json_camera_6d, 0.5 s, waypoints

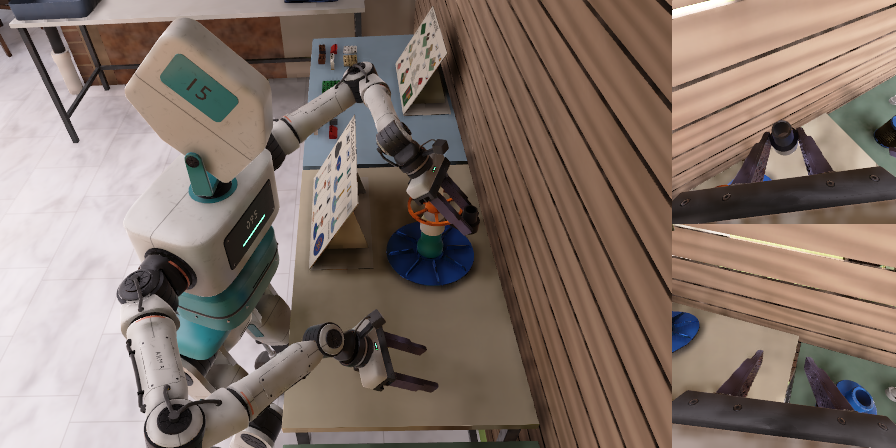R 184 299 1100, 80 33 50, 16 69 -70, 76. L 300 -8 1196, 68 68 28, -40 66 -63, 47. Base. Camera 1212, -5 -71 -71
{"right": {"position": [0.184, 0.299, 1.100], "rotation": [0.577, -0.643, -0.504, 0.156, 0.693, -0.704], "gripper": 0.076}, "left": {"position": [0.300, -0.008, 1.196], "rotation": [0.611, -0.325, -0.722, -0.398, 0.662, -0.635], "gripper": 0.047}, "base": [0.000, 0.000, 0.000]}

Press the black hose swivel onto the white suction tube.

{"right": {"position": [0.186, 0.297, 1.102], "rotation": [0.577, -0.643, -0.503, 0.155, 0.692, -0.705], "gripper": 0.076}, "left": {"position": [0.301, -0.010, 1.199], "rotation": [0.611, -0.326, -0.722, -0.399, 0.660, -0.636], "gripper": 0.037}, "base": [0.000, 0.000, 0.233]}
